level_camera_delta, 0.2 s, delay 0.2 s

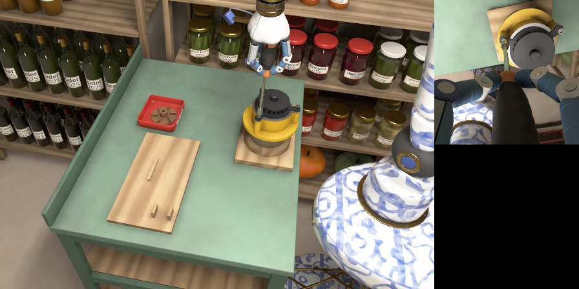R 131 553 762, 6 100 3, 77 -7 63, 18, tips 0 -14 146, 17 9 145, -16 9 146. Base. Camera 879, 2 73 68, 100 -3 0

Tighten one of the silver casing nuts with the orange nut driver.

R502500500501388500485t500506497i473495485m527494485 B500500500
